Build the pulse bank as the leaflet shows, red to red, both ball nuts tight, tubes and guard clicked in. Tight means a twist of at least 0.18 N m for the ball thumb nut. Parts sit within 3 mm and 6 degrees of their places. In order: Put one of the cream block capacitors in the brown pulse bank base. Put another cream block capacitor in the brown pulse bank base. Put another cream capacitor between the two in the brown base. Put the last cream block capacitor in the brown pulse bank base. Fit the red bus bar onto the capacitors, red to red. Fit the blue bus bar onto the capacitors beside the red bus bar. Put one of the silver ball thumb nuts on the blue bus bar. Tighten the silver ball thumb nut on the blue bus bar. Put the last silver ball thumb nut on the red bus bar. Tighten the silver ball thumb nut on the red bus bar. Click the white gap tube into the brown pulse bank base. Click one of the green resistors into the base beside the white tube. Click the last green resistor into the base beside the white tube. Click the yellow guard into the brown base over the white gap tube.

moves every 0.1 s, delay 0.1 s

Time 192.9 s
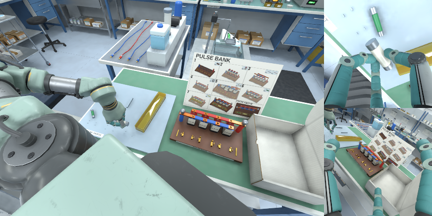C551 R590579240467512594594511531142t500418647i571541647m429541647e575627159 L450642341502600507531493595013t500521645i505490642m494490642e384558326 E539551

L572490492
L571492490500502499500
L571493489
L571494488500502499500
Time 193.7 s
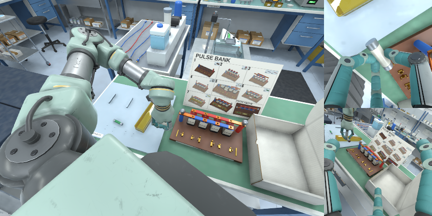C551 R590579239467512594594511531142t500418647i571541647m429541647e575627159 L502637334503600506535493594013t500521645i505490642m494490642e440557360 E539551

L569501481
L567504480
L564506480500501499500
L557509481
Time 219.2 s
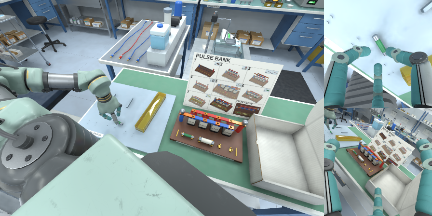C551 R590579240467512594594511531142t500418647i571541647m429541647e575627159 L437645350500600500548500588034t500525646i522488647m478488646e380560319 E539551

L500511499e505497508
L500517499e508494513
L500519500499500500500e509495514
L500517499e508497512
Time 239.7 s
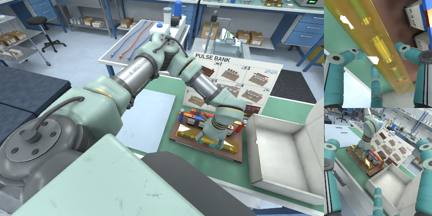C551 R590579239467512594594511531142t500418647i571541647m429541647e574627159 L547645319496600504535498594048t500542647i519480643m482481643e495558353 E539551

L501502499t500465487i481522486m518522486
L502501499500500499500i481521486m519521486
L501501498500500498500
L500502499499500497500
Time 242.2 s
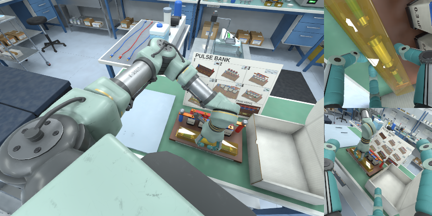C551 R590578239467512594594511531142t500418647i571541647m429541647e574627159 L548649319501600503534496594045t500540646i514479642m486479642e493563354 E539551

hold
L498498499t500474492i485513491m515514491
Lt500491499i496506498m505506498
Lt500501500i501500500m499500500
L498498498t500502500i502500500m498500500
L498498499t500502500i503499500m497499500
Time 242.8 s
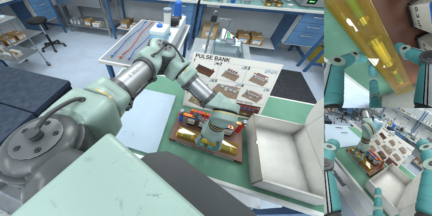C551 R590578239467512594594511531142t500418647i571541647m429541647e574627159 L548649319501600503534497594048t500543646i515478642m485478642e493563354 E539551

L499497500t500503500i504498500m496498500
L499497500t500511500i521494503m480494503
L499496500t500516500i525495504m476495504
Lt500509500i522497503m478497503
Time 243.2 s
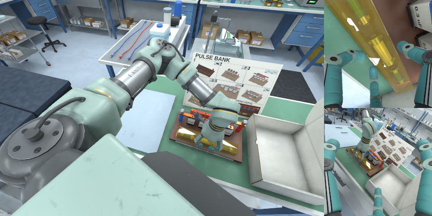C551 R590579239467512594594511531142t500418647i571541647m429541647e574627159 L548649319500600502534498594066t500551646i526475644m474475644e493563354 E539551

Lt500501500i513499501m487499501
Lt500494501i506500501m493500501
Lt500495500
Li502500500
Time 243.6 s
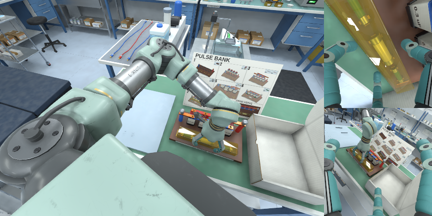C551 R590579239467512594594511531142t500418647i571541647m429541647e574627159 L548648319500600502534498594088t500554647i543474646m457473646e493562354 E539551

L499498500i501500500m499501500
L499489500
L499477500t500504500i504498500m496498500
L498463500502499498500t500510500i509495500m491495500
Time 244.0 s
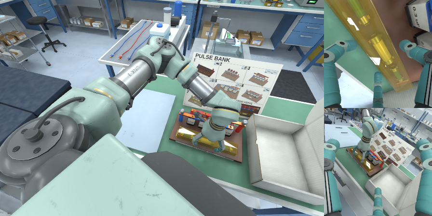C551 R590579239467512594594511531142t500418647i571541647m429541647e574627159 L548646319501600502534498594088t500552646i545474646m455474647e493562354 E539551

L498453502504497496500
L498442507506495493500
L499435514508494492500e485453503
L499434524510492490500e480451502
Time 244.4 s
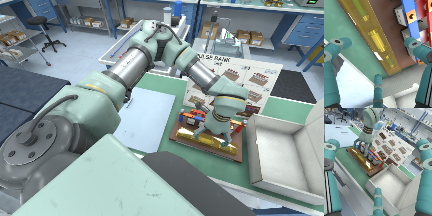C551 R590579239467512594594511531142t500418647i571541647m429541647e574627159 L548629321506600508530491595107t500562646i553469647m447469647e490551356 E539551

L501436532511491488500
L502442542511491486500
L502449550511491486500
L502457557511491485500
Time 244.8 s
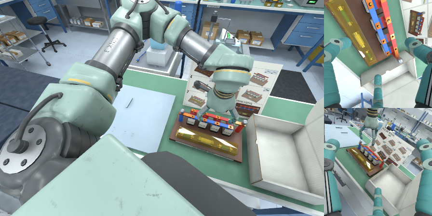C551 R590579239467512594594511531142t500418647i571541647m429541647e574627159 L549607334520596522517475595108t500562646i553469647m447469647e481535357 E539551

L503464562511491485500
L504472565511491485500
L504479565510492487500
L504487560508494489500e478507504
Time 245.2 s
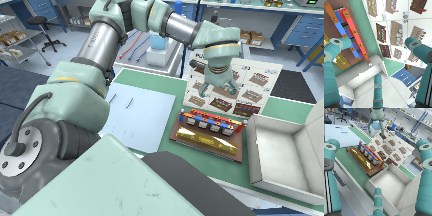C551 R590579239467512594594511531142t500418647i571541647m429541647e574627159 L552594357533587537500461592108t500562646i553469647m447469647e468531358 E539551

L503493553506496491500
L502498542504497493500
L501502531503498495500
L500502518
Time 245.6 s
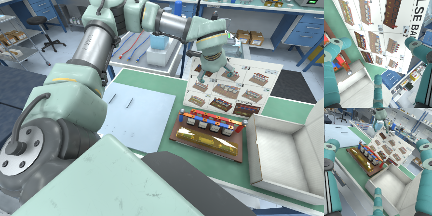C551 R590579239467512594594511531142t500418647i571541647m429541647e574627159 L554592375540580544491455589108t500562646i553469647m447469647e461534360 E539551

hold
hold
hold
hold
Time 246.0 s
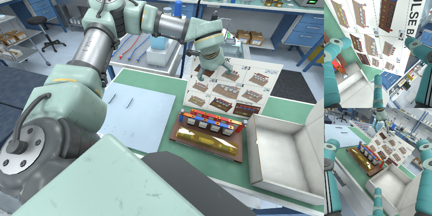C551 R590578239467512594594511531142t500418647i571541647m429541647e574627159 L554593379541579545490454588108t500562646i553469647m447469647e460536360 E539551

hold
hold
hold
hold
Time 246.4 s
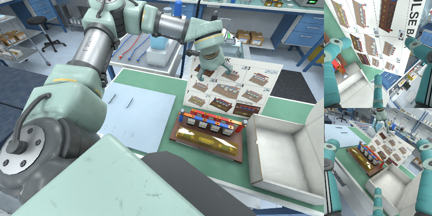C551 R590579239467512594594511531142t500418647i571541647m429541647e574627159 L554593379541579546490454588108t500562646i553469647m447469647e460536360 E539551

hold
hold
hold
hold
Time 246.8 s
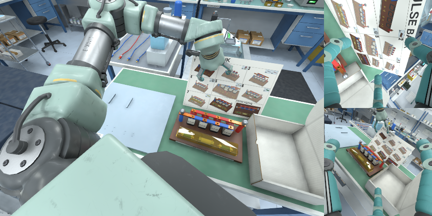C551 R590579239467512594594511531142t500418647i571541647m429541647e574627159 L554593379541579546490454588108t500562646i553469647m447469647e460536360 E539551

done
